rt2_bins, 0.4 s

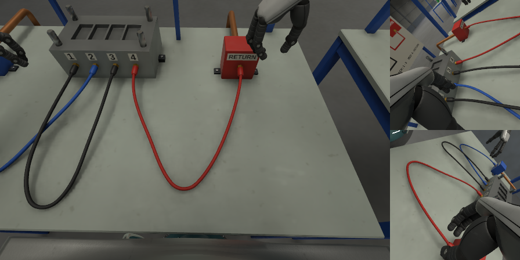R 512 -156 180, 6 -23 -97, 0 97 -23, 27, tips 14 25 124, 24 68 125, 6 68 125. L 450 420 165, 0 0 -100, -65 76 0, 96, tips 15 12 123, 21 -104 125, 4 -107 125. Base. Head 1 59. Camera 167 1 421, 52 1 -86, 2 -100 0

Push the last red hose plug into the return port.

0 124 124 137 128 128 128 181 128 128 128 128 128 128 128 128 128 128 128 128 128 128 128 0 128 128 128 128 128 128 128 128 128 128 128 128 128 128
